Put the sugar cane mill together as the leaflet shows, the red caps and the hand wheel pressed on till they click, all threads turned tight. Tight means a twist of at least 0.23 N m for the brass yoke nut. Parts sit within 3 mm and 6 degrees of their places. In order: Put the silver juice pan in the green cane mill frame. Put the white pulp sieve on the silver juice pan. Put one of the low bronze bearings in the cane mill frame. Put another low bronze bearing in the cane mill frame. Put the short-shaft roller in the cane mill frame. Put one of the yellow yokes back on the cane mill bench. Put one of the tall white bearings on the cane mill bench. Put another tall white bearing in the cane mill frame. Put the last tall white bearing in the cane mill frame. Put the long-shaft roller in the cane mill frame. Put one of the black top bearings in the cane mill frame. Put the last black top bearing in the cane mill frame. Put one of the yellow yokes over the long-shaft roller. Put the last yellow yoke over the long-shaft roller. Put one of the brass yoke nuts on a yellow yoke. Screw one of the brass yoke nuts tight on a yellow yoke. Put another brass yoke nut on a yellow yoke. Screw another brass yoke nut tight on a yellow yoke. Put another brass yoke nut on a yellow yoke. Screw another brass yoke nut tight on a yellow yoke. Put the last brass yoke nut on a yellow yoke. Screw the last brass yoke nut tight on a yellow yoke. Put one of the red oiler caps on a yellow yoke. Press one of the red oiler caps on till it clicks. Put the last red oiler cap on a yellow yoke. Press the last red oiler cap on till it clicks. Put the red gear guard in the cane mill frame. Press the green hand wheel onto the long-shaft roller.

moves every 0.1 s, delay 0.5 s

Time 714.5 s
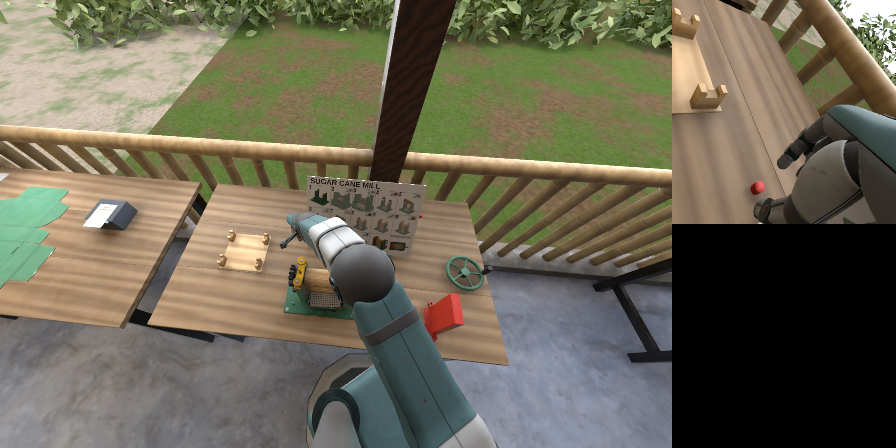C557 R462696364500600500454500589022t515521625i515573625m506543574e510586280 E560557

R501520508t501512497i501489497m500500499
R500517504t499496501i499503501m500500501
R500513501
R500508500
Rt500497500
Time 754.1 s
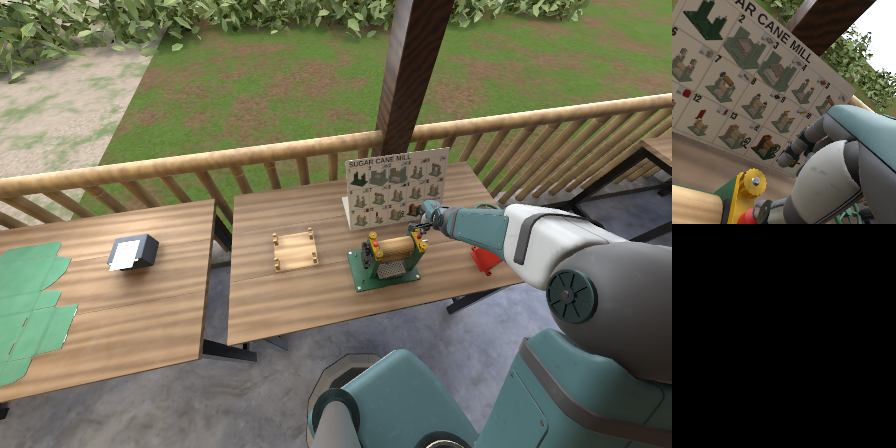C557 R571659352501600506519494598025t515519624i515576626m507543574e557546260 E560557

R500518495t500489502
Rt500487502
Rt500485502
R501518497t500483502
Rt500482501
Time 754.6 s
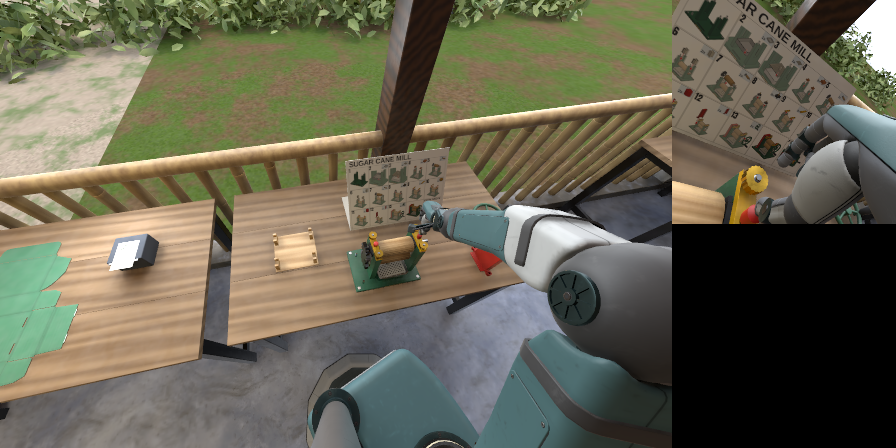C557 R571660351501600506519494598022t515523624i515576626m507543574e557545260 E560557

Rt500481501
Rt500480501
Rt500480501
R501519496t499479501
R501521496t499479501
R500523496t499478501
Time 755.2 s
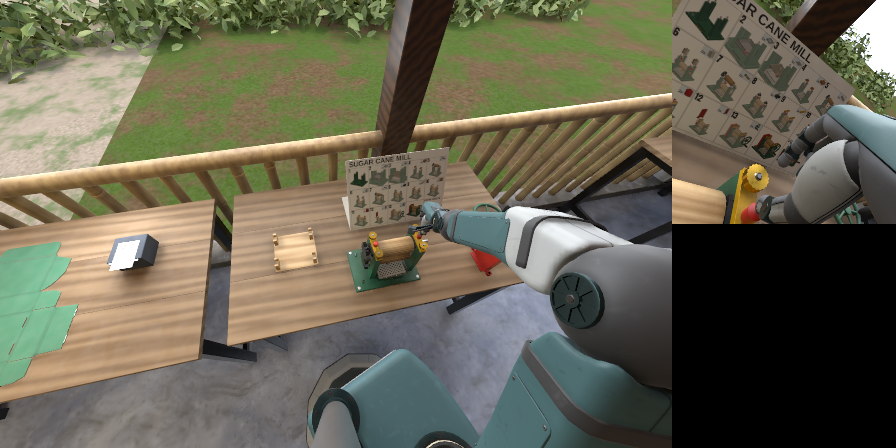C557 R570659350501600507519493598021t515524624i515576626m507543574e557545259 E560557

R500524496t499477501
hold
R501524497t500476501
R500524497t500475501
R500524497t500475500
R500524497
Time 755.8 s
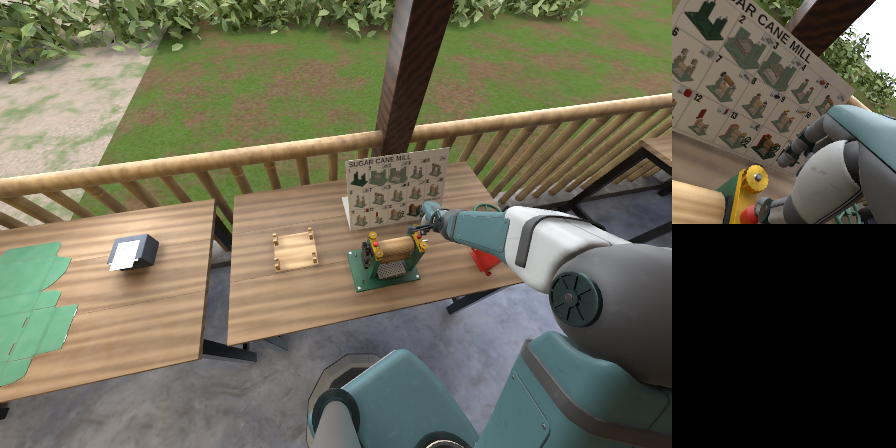C557 R570660351501600507519493598023t515522624i515576626m507543574e557545260 E560557

hold
Rt501477500
hold
Rt502478500
Rt502479500
